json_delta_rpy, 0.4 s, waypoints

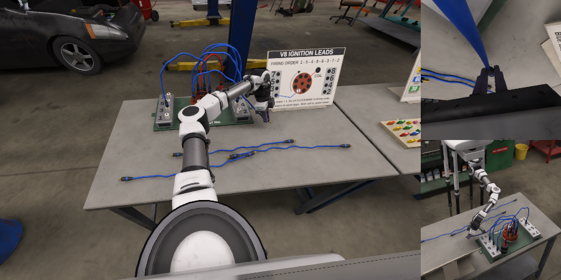R 784 -352 58, -17 -34 -93, 81 -59 6, 15. Base. Head -6 52. Camera 245 -8 612, 61 -6 -79, -11 -99 0

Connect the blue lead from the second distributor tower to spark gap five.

{"arm": {"position": {"x": 11.1, "y": 132.3, "z": 38.1}, "rotation": {"roll": 3.5, "pitch": -15.2, "yaw": -18.3}, "grip": 0.00}, "base": {"forward": -0.2, "left": 0.1, "turn_left": 0.0}}
